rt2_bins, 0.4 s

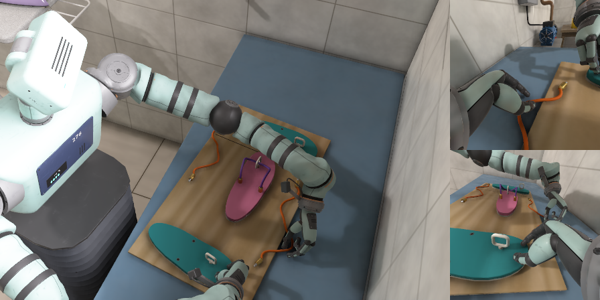R 563 6 838, -50 21 -84, 38 92 0, 10, tips 13 23 104, 13 55 105, 5 37 62. L 670 142 817, -36 -49 -79, -80 60 0, 4, tips 13 -27 104, 13 -52 105, 5 -36 62. Base. Camera 768 -414 1874, -29 56 -78, 87 49 3

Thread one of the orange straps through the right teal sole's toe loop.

0 128 128 128 128 128 128 220 127 128 128 128 128 128 128 128 128 129 130 126 128 129 115 233 128 133 129 127 124 129 128 128 129 128 128 128
